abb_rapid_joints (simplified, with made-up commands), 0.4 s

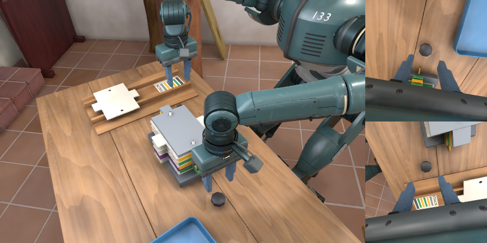R joints 103 31 -91 93 -79 95 -27, 475 -113 144, 1 -1 -100, 100 -1 1, 48. L joints 113 32 -121 73 -66 79 122, 563 235 100, 0 0 -100, 100 -1 0, 48. Torso joints 245. Base. Camera 800 568 671, -32 -66 -68, -87 48 -7
T_ROB_R: MoveAbsJ [102.8,30.5,-90.7,93.2,-79.3,95.3,-26.6], v10, fine, tool0;
T_ROB_R: g_MoveTo 47.7;
T_ROB_L: MoveAbsJ [112.8,32.3,-120.8,72.8,-66.1,79.3,122.3], v10, fine, tool0;
T_ROB_L: g_MoveTo 47.7;
Set_torso [244.9];
Set_base [0.0,0.0,0.0];

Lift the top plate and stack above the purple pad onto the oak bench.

T_ROB_R: MoveAbsJ [101.7,23.6,-91.1,82.6,-80.5,95.0,-30.3], v150, fine, tool0;
T_ROB_R: g_MoveTo 48.3;
T_ROB_L: MoveAbsJ [115.0,24.5,-117.5,70.7,-63.0,83.4,128.3], v200, fine, tool0;
T_ROB_L: g_MoveTo 44.8;
